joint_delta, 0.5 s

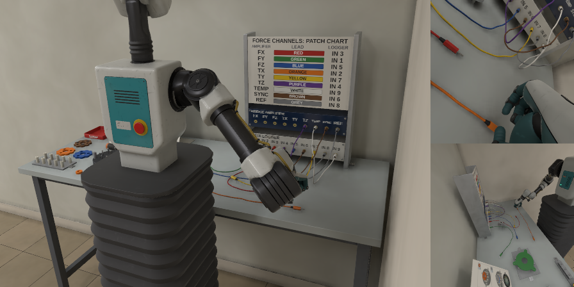R joints -44 47 127 0 -50 40, 273 -380 35, 0 -20 -98, 100 -2 0, 10, tips 17 29 106, 18 64 108, 6 44 74, -10 40 66, -22 39 60. Torso joints 439. Base. Camera -927 -660 736, 84 40 -36, 42 -91 -5

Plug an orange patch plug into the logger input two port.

R510477491501502476501t500500500i500500500m500500500r500500499l500500500 B500500500
